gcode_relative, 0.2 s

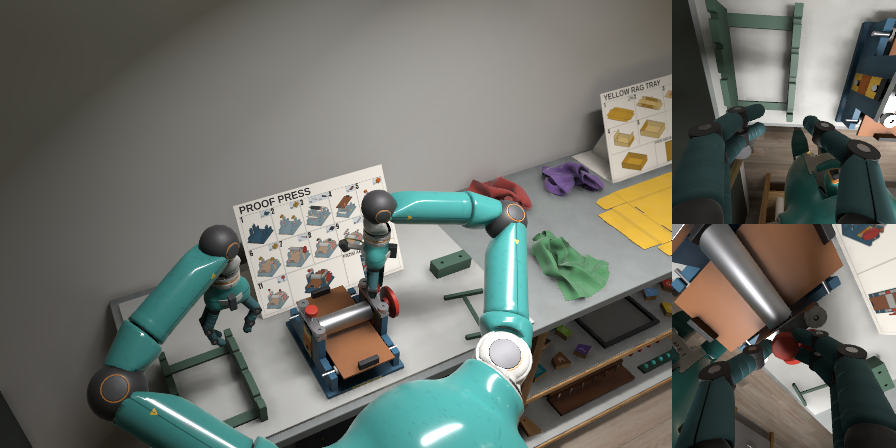R 428 -177 180, 1 0 -100, 76 -65 1, 19, tips 0 -19 145, 12 18 146, -12 17 146. L 448 167 221, -1 1 -100, -12 -99 -1, 42, tips 0 30 145, 12 -29 147, -12 -29 147. Base. Camera -372 443 1177, 65 -42 -63, -54 -84 0

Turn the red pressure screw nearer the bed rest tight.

T1 G91 G1 X1.1 Y1.4 Z-0.9 A0.3 B-0.4 C-25.7 S4.4
